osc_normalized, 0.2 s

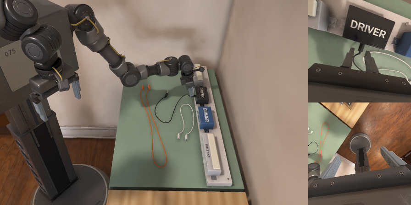R 380 -70 548, 0 0 -100, 0 -100 0, 110. L 386 715 75, 18 17 -97, 68 -73 0, 30. Base. Camera 943 -348 1107, -44 57 -69, 78 63 2

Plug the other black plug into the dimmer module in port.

[0.000, 0.000, 0.000, 0.000, 0.000, 0.000, -1.00, -0.149, -0.065, 0.065, 0.015, 0.003, 0.364, 0.46, 0.000, 0.000, 0.000]
